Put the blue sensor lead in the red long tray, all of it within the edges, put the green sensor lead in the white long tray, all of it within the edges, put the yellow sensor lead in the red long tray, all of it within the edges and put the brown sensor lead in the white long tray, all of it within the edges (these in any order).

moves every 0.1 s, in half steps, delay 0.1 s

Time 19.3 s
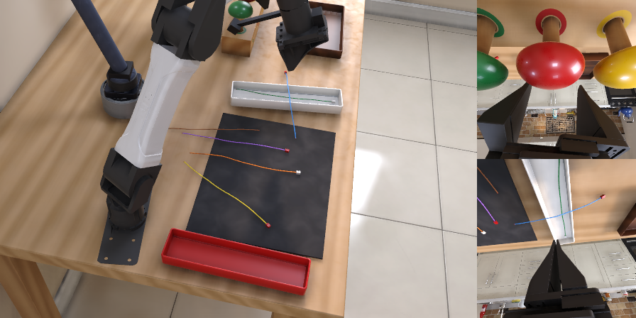C549 R529674467534594500509497600002 L522672536565575490536481591075

R497496488
R496490478501500502500
R494482461503500501500
R492472446
R487468426
R481468407504498498500
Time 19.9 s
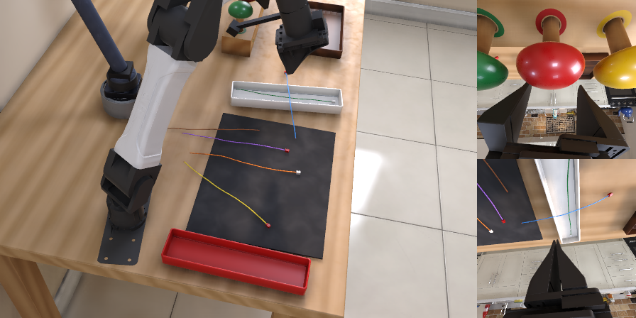C549 R528673462533594499511497599002 L522672536565575490536481591075

R475474390504498500500
R470482379504498500500
R468490373504498500500
R466496370503498501500
R466500370504496503500
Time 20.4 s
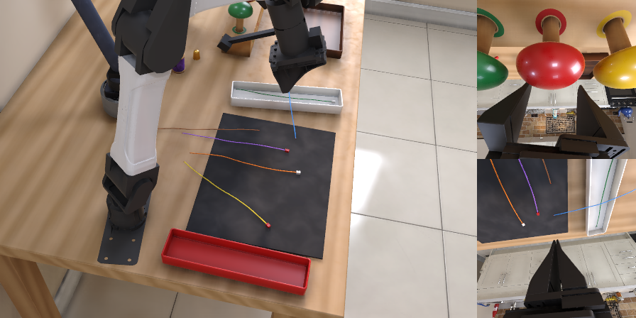C549 R523668440532595499514496599002 L522672536565575490536481591075

R464502371504496503500
R464502371504496503500
R462500372
R460500371504494503500
R456500368503494505500
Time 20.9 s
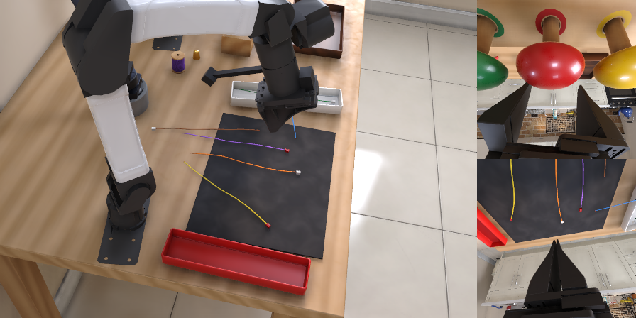C549 R516668413530595498519496598002 L522672536565575490536481591075

R454502369503494505500
R454506369503492505500
R463510369501490502500
R473516371501490497500
R482524380500488496500
